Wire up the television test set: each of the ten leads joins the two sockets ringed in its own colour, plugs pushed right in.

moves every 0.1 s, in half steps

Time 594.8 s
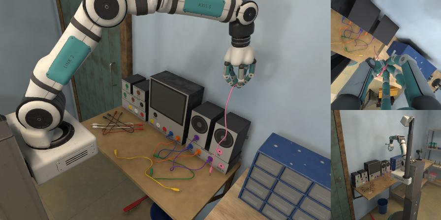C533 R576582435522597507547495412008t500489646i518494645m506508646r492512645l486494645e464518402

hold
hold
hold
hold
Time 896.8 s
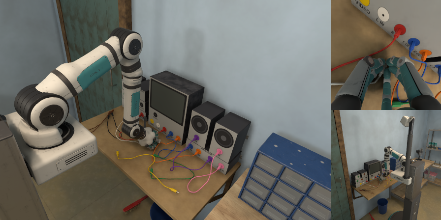C533 R499705485545573551556521420015t500484647i515495646m509512647r494514646l487493646e468558450

R500512497
Rr494499502l496504502
Rl495504502
Rr492499503
Rl494505502
R499504499r491499503l494506502
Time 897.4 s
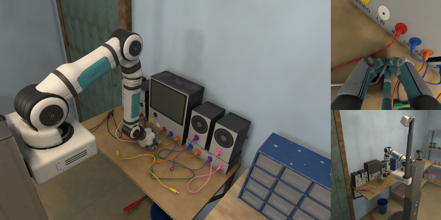C533 R499706485545573551556521420015t500484647i515495646m510512647r495514646l488492646e469559450

R499498499r490498502l493506502
R500492497r490498502l493507502
R500484497r490497501l494507502
R497474497r491495500l496507501
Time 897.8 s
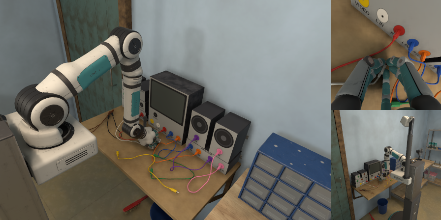C533 R499703485545573551556521420019t500484647i515495646m510513647r488517649l480494649e468557449

R489462503501502499500l499507499
R483456514r497493498l502506498
R475464541501502499500r499492498l504506497
R470476564503502497500r500491497l506506497
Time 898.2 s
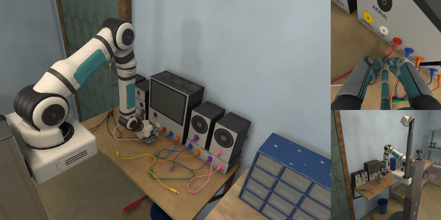C533 R495696491547572551555521419020t500484647i515495646m510513647r486517649l478495649e461549450

R480488577503502497500r501491496l507506496
R494496578501502499500r502490496l508507496
R510502562501502499500r503490496l509507495
R519506543r502490496l509507495
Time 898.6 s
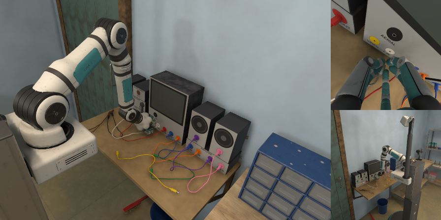C533 R495696507549571551554521419018t500484647i515495646m510513647r489515648l482494648e454551456

R517504523r502490495l509508495
R510500510r501489495l508508495
Rl508509495
hold
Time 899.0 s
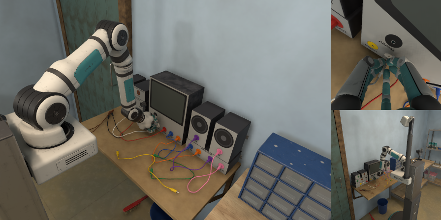C533 R496696510549571551554521419016t500484647i515495646m510513647r491514647l484493647e454553457

Rr499489496
Rl507510495
Rr499488496
hold
Rr499488495l507511495
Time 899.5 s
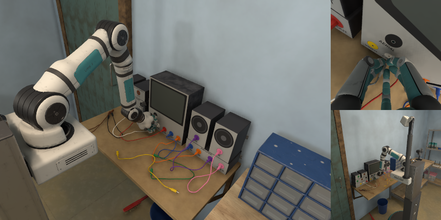C533 R496696510549571551554521419016t500484647i515495646m510513647r492514647l485493647e454553457

hold
Rr498487495
Rl507512494
hold
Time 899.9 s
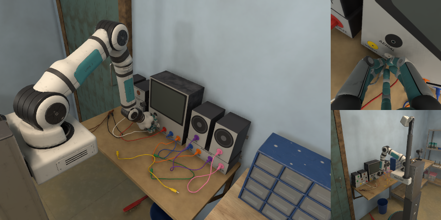C533 R496696510549571551554521419016t500484647i515495646m510513647r492514647l485493647e454553457

Rr497487495
Rl507513494
R501498499r497486495
R506498500506502497500
R508498503509504495500r496486495
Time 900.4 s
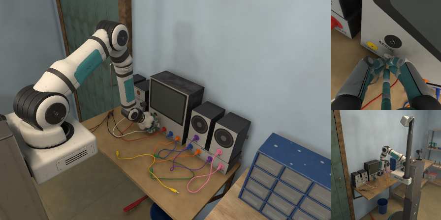C533 R497696510550569552554522419016t500484647i515495646m510513647r492514647l485494647e455553457

R508500503r496485494l507514494
R507498504
R507498504
R507498504
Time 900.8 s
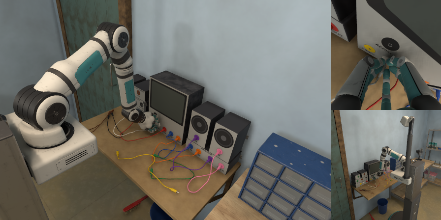C533 R499696511551568553554523419016t500484647i515495646m510513647r492514647l485494647e455555458

R506498503r496484494l507515494
Rr496484494
R504496501
Rr496483494l508515493
